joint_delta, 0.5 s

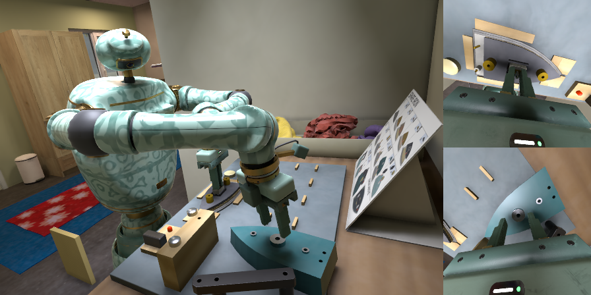R joints 110 28 -105 54 -100 92 -64, 679 -240 906, 9 15 -99, 87 -50 0, 44. L joints 97 5 -88 96 121 -112 -52, 438 -48 872, 1 0 -100, 0 -100 0, 12. Torso joints 226. Base. Camera 824 -659 1226, -48 82 -31, 88 46 -13

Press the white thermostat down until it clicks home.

R504501500503499502501500 L507500497502509499504501 T498 B500500500
